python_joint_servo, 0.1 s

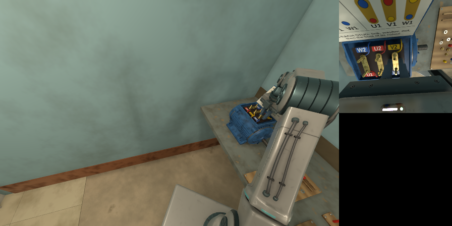R joints 4 42 -11 75 8 64 37, 659 -115 200, 0 0 -100, -80 -60 0, 15. Torso joints 545. Base. Camera -3 181 749, 64 26 -73, 38 -92 0
arm.servo_j([0.072, 0.735, -0.197, 1.305, 0.147, 1.119, 0.649])
arm.gripper.move(0.015)
torso.move(0.545)
base.move(0.000, 0.000, 0.000)

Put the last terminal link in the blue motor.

arm.servo_j([0.072, 0.737, -0.197, 1.306, 0.147, 1.117, 0.649])
arm.gripper.move(0.025)
